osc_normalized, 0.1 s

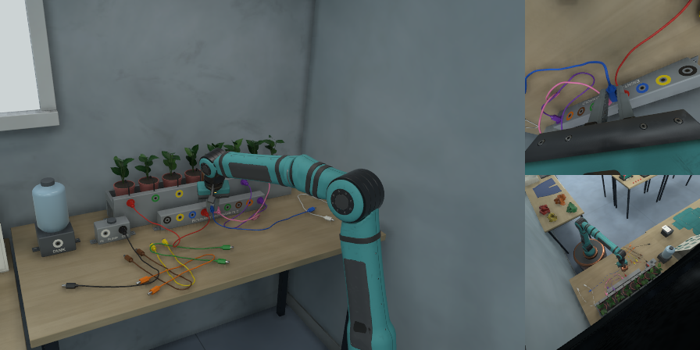R 816 38 102, 30 -17 -94, 45 89 -1, 16. Camera -440 917 910, 68 -61 -40, -65 -76 5

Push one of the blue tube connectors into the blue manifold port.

[0.063, 0.031, -0.082, -0.006, -0.007, 0.056, 1.00]
